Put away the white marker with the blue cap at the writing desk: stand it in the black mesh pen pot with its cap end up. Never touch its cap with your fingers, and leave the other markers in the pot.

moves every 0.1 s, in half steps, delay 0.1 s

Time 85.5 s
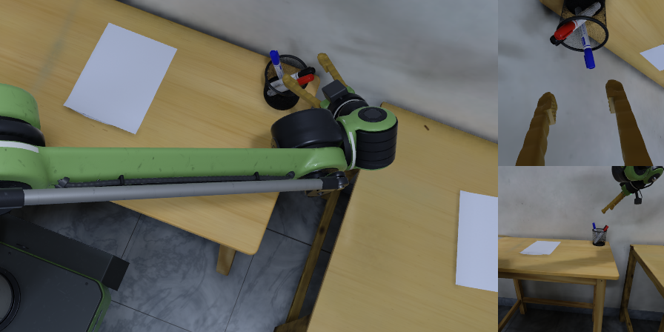C572 R543750374474562574415522452060e436647299

R497498501
done
